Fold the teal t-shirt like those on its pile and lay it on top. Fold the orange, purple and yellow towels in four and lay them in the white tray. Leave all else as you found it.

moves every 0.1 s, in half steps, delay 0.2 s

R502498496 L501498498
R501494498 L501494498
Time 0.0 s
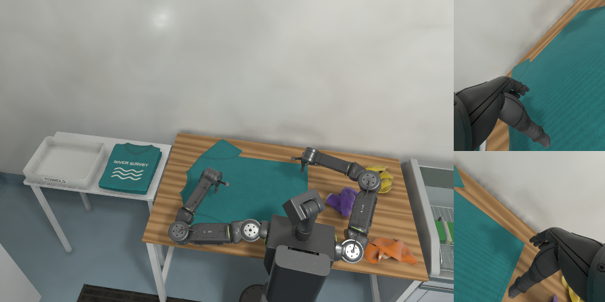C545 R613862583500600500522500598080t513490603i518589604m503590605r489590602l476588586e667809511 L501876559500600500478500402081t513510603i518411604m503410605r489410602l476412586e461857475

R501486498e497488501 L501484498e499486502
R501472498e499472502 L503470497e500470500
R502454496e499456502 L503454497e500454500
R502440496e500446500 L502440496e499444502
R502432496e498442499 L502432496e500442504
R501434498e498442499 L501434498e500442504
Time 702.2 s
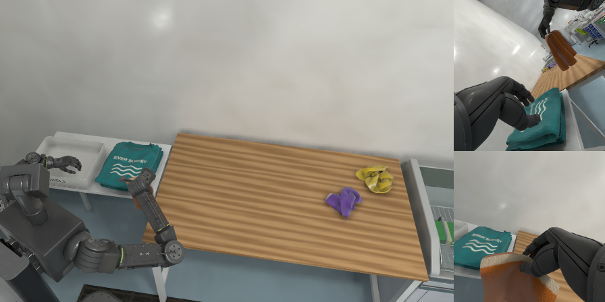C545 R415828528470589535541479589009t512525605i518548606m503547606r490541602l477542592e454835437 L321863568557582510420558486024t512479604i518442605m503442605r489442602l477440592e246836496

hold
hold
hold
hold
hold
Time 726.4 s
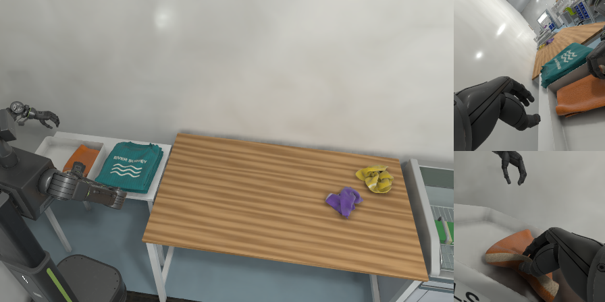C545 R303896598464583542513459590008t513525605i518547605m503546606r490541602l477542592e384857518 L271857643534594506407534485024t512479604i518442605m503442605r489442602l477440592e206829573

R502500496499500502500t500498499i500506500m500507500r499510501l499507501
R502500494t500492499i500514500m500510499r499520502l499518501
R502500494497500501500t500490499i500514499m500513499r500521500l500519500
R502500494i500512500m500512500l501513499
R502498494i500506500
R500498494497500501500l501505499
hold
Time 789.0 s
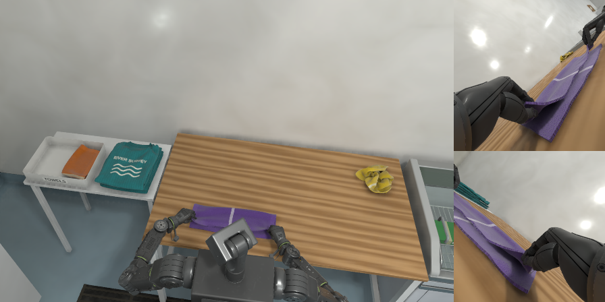C545 R566899504473575560482435573000t511537604i518539605m503542607r489538603l477540592e617867399 L472899523553575540445566448000t512469605i518459605m501457607r489461602l476460592e413870426

R495514487507504499500 L494518489507500499500
R494514489507504499500 L496518490507500499500
R495510491
L495510496503500499500
hold
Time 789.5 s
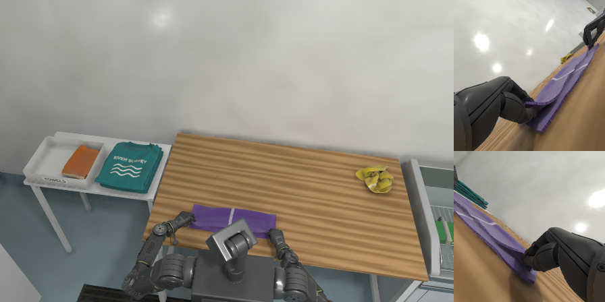C545 R565902502475572565483431570000t511537604i518539605m503542607r489538603l477540592e610873392 L472902521554572543446569451000t512469605i518459605m501457607r489461602l476460592e416873422

hold
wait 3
R497500501
R497498503
hold
hold
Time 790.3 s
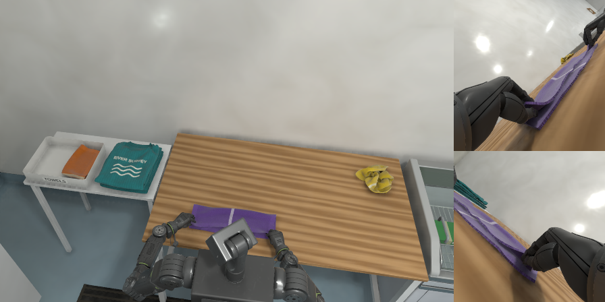C545 R565903502475572565483430570000t511537604i518539605m503542607r489538603l477540592e608874391 L471903520554572544446570452000t512469605i518459605m501457607r489461602l476460592e417874421

hold
R501500498
R502502494 L496502498
R505502493 L497502497
R506502492 L495504496
R508500492 L495504496
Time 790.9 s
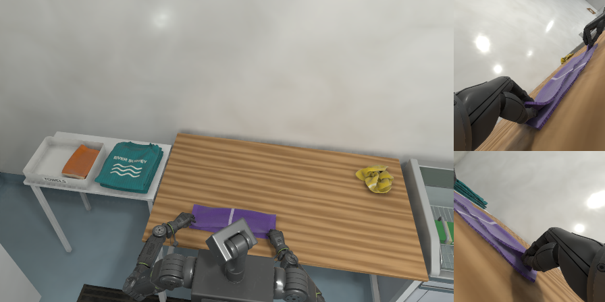C545 R565903502475572565483430570000t511537604i518539605m503542607r489538603l477540592e608874391 L471903520554572544446570452000t512469605i518459605m501457607r489461602l476460592e417874421

R508500492 L495504496
R505502493
R505502493 L494504498
L494504498
hold
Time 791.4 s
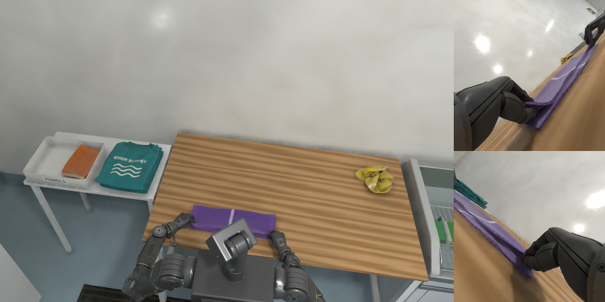C545 R567903500475571565483430570000t511537604i518539605m503542607r489538603l477540592e608873389 L471903520554572544446570452000t512469605i518459605m501457607r489461602l476460592e416874421

hold
hold
R498498499t505526485i498487493m502489493r500501500l500502500 L496502498t504470485i498516492m503510494r500499500l500499500
R498496499t503510494i500501499m501499496r499509501l499507501 L496500498t502485493i500501499m502501497r500493501l499493501
R499494497t502491500i500512501m501510499r499516500l499515501 L496498498t501504499i500489500m502489498r500484501l499484501
R497494497t501482501i500517501m502515500r499517500l499515500 L496498498t500511500i500485500m501488499r500486500l499482500
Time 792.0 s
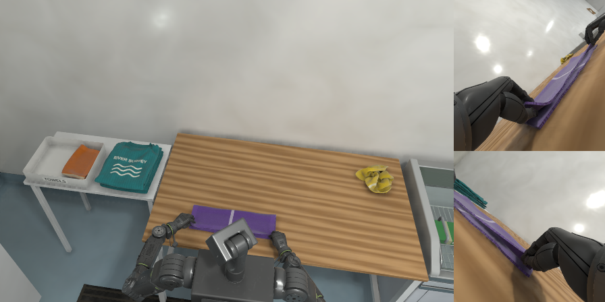C545 R568903500475571565483430570000t511538604i518539604m501542607r489539602l477541592e608873388 L471903519554572544446570452000t512469605i518458605m502457607r489460602l476459592e416874421

R497494497t500479502m502514499r501512499l500514500 L496498498t500513501i499485499m501488499l501488500
R496494498i499511499m502511498r501507499l501507499 L496498498i500490500m500492500r501493499l501496499
R498494499t500495500i499507499m502507497l501504499 L496498498t500504500i500497500m500497500l501497499
R498494499i499505499 L494498498l501498499
R499494491m500501499 L490498494t500499500
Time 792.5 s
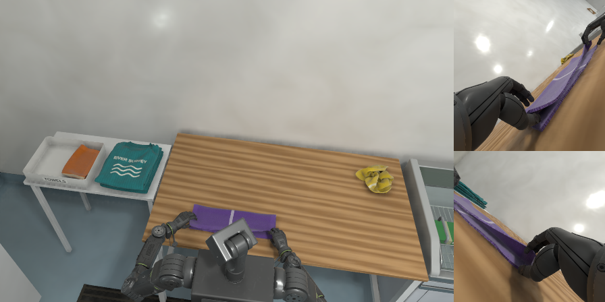C545 R568902499475572565483430570027t512519604i518558605m504560605r489557602l476559592e609873388 L471902519554572544446570452026t513480605i518441605m504442605r489444602l476442592e416873420

R500494485t500501500m500499500 L485498489
R500496478i499500501m500497501 L482498486
R501496477i499499501 L479500483
R501496477i499499501m500496501 L479500483
R503494477i499499500m500496500 L478500484e481488488
